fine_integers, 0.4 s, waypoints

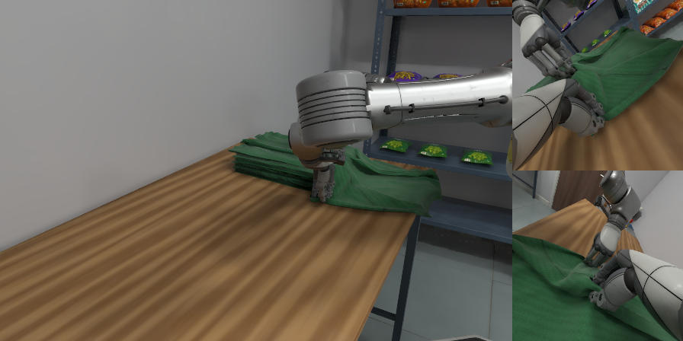R 556 2 88, 1 4 -100, 8 100 4, 8, tips 17 39 134, 25 63 135, 6 64 135, -11 64 132. L 530 143 17, 1 -4 -100, -15 99 -4, 0, tips 18 -48 132, 26 -62 135, 6 -61 134, -11 -56 131. Base. Camera 119 1051 475, 53 -76 -36, -82 -57 0
55579,205,8801,1227,31351,586,805,1671,3913,13371,2477,6309,13549,604,6368,13522,-1115,6389,13165,52966,14326,1682,-2288,31277,-582,0,1829,-4790,13202,2561,-6156,13532,641,-6072,13436,-1107,-5637,13149,0,0,0

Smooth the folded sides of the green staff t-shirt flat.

55681,-853,8762,1227,31355,595,2016,1579,3331,13460,2484,6878,13553,605,6898,13527,-1116,6844,13168,52960,14337,1607,-2284,31278,-571,0,1931,-5908,12720,2353,-5086,13132,628,-5871,13351,-1109,-5627,13149,25,-3,0
